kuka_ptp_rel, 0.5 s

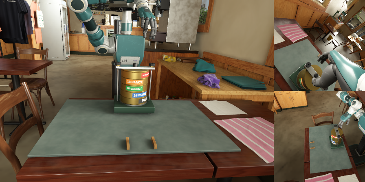R joints 138 27 -86 114 103 -90 80, 382 38 392, -1 -2 -100, 99 14 -1, 60, tips 15 9 124, 24 84 125, 6 84 125, -10 40 66, -21 39 60. Torso joints 564. Base. Camera 1266 -282 412, -90 28 -33, 28 96 6

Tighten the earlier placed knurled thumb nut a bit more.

END
